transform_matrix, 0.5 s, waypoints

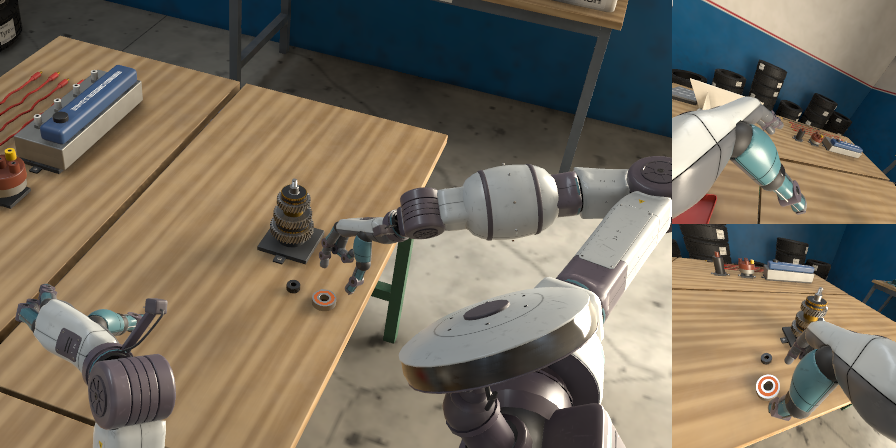R 483 -540 75, 23 28 -93, 78 -62 1, 46, tips 22 12 153, 21 103 154, 9 54 93. L 727 10 395, 20 -82 -53, -98 -13 -15, 119, tips 21 13 152, 30 -130 154, 6 -130 154. Camera 215 795 1293, 16 -76 -62, -96 -26 7
right matrix: 0.579 0.782 0.230 0.483 0.730 -0.623 0.281 -0.540 0.363 0.005 -0.932 0.075; gripper: 0.046; thumb: 0.022 0.012 0.153; index: 0.021 0.103 0.154; middle: 0.009 0.054 0.093
left matrix: -0.054 -0.979 0.195 0.727 -0.550 -0.134 -0.824 0.010 0.834 -0.152 -0.531 0.395; gripper: 0.119; thumb: 0.021 0.013 0.152; index: 0.030 -0.130 0.154; middle: 0.006 -0.130 0.154

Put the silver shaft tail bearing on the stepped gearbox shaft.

right matrix: 0.573 0.785 0.235 0.486 0.730 -0.620 0.287 -0.537 0.371 0.007 -0.929 0.068; thumb: 0.022 0.013 0.153; index: 0.021 0.102 0.154
left matrix: -0.054 -0.979 0.195 0.727 -0.549 -0.134 -0.825 0.011 0.834 -0.152 -0.531 0.395
